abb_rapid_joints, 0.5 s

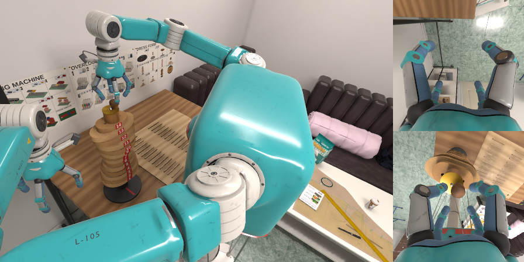R joints 95 30 -63 85 98 -102 -151, 448 -42 516, -1 1 -100, -69 -72 0, 56, tips 0 -35 123, 34 0 123, 0 35 123, -35 0 123. L joints 73 66 -64 110 -88 91 -91, 435 265 417, 2 0 -100, -88 -48 -1, 107, tips 0 60 123, 60 0 123, 0 -60 123, -61 0 123. Torso joints 628. Base. Camera 58 477 917, 13 -75 -65, -95 -28 13
T_ROB_R: MoveAbsJ [94.8,30.2,-62.9,84.7,97.8,-101.5,-151.2], vmax, fine, tool0;
T_ROB_R: g_MoveTo 56.0;
T_ROB_R: Set_thumb [0.0,-34.7,123.2];
T_ROB_R: Set_index [34.5,0.0,123.1];
T_ROB_R: Set_middle [0.0,34.7,123.3];
T_ROB_R: Set_ring [-34.6,0.0,123.0];
T_ROB_L: MoveAbsJ [73.4,65.5,-64.1,110.2,-88.0,90.6,-91.5], vmax, fine, tool0;
T_ROB_L: g_MoveTo 106.9;
T_ROB_L: Set_thumb [0.0,59.9,123.1];
T_ROB_L: Set_index [60.1,0.0,123.3];
T_ROB_L: Set_middle [0.0,-60.4,123.3];
T_ROB_L: Set_ring [-60.5,0.0,123.3];
Set_torso [627.8];
Set_base [0.0,0.0,0.0];

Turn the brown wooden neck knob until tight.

T_ROB_R: MoveAbsJ [93.9,30.0,-63.3,84.8,96.9,-100.8,-151.4], vmax, fine, tool0;
T_ROB_R: g_MoveTo 46.7;
T_ROB_R: Set_thumb [0.0,-29.7,123.2];
T_ROB_R: Set_index [29.5,0.0,123.1];
T_ROB_R: Set_middle [0.0,29.7,123.3];
T_ROB_R: Set_ring [-29.6,0.0,123.0];
T_ROB_L: Set_thumb [0.0,60.1,123.0];
T_ROB_L: Set_index [59.8,0.0,123.3];
T_ROB_L: Set_middle [0.0,-60.6,123.3];
T_ROB_L: Set_ring [-60.3,0.0,123.4];
Set_base [0.0,-0.1,0.0];
